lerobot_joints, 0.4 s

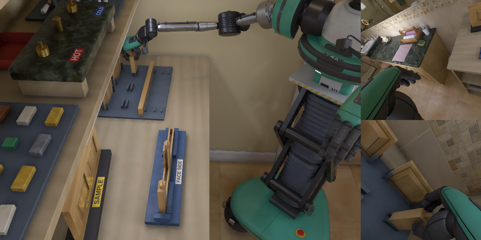R joints -6 56 31 62 25 -57 10, 286 -817 961, -26 -23 -94, 65 -76 1, 15, tips 16 34 124, 23 64 124, 4 64 124, -10 40 66, -21 39 60. L joints 77 45 -42 111 60 -107 47, 480 183 1291, 0 0 -100, -100 0 0, 96, tips 15 12 123, 21 -106 124, 4 -106 125, -13 -107 122, -28 -104 102. Torso joints 387. Base. Camera 1088 294 1836, -51 -51 -69, -70 71 0
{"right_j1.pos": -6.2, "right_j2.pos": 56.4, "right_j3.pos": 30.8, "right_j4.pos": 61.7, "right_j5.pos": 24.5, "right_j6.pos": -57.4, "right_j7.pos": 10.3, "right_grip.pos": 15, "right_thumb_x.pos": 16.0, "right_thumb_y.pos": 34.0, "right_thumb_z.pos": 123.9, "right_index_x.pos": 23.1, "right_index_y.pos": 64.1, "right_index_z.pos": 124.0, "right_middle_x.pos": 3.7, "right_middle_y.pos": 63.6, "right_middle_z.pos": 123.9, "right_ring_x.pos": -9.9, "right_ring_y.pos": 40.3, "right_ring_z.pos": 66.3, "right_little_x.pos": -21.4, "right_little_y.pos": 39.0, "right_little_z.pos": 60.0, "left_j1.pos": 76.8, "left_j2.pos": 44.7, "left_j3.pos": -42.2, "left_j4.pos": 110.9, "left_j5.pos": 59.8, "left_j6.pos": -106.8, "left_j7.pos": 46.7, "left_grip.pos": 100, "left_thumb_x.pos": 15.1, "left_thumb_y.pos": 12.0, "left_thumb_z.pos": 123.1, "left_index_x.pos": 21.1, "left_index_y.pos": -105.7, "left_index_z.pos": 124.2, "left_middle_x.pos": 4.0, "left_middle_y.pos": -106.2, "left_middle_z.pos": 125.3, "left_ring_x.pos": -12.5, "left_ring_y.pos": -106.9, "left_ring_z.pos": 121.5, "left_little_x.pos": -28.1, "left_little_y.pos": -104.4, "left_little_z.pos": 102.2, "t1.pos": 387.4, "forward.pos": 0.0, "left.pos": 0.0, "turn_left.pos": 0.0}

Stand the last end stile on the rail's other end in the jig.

{"right_j1.pos": -15.1, "right_j2.pos": 55.4, "right_j3.pos": 40.5, "right_j4.pos": 74.3, "right_j5.pos": 31.8, "right_j6.pos": -61.2, "right_j7.pos": -0.1, "right_grip.pos": 0, "right_thumb_x.pos": 17.0, "right_thumb_y.pos": 52.2, "right_thumb_z.pos": 117.1, "right_index_x.pos": 22.2, "right_index_y.pos": 55.9, "right_index_z.pos": 121.3, "right_middle_x.pos": 4.0, "right_middle_y.pos": 55.6, "right_middle_z.pos": 120.3, "right_ring_x.pos": -10.0, "right_ring_y.pos": 40.1, "right_ring_z.pos": 66.2, "right_little_x.pos": -21.1, "right_little_y.pos": 39.1, "right_little_z.pos": 60.1, "left_j1.pos": 76.8, "left_j2.pos": 44.7, "left_j3.pos": -42.2, "left_j4.pos": 110.9, "left_j5.pos": 59.8, "left_j6.pos": -106.8, "left_j7.pos": 46.7, "left_grip.pos": 100, "left_thumb_x.pos": 15.1, "left_thumb_y.pos": 12.0, "left_thumb_z.pos": 123.1, "left_index_x.pos": 21.1, "left_index_y.pos": -105.7, "left_index_z.pos": 124.2, "left_middle_x.pos": 4.0, "left_middle_y.pos": -106.2, "left_middle_z.pos": 125.3, "left_ring_x.pos": -12.5, "left_ring_y.pos": -106.9, "left_ring_z.pos": 121.5, "left_little_x.pos": -28.1, "left_little_y.pos": -104.4, "left_little_z.pos": 102.2, "t1.pos": 387.4, "forward.pos": 0.0, "left.pos": 0.1, "turn_left.pos": 0.0}
